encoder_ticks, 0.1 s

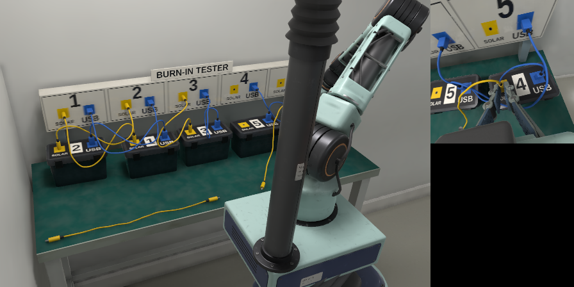R joints 71 47 36 97 8 20 -63, 561 -348 145, 58 6 -82, 12 -99 0, 10. Torso joints 340. Camera -530 473 795, 78 -35 -52, -39 -92 4
2852,2587,2461,3156,2137,2276,1334,10,340

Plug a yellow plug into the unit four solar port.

2848,2599,2457,3153,2134,2269,1332,0,340
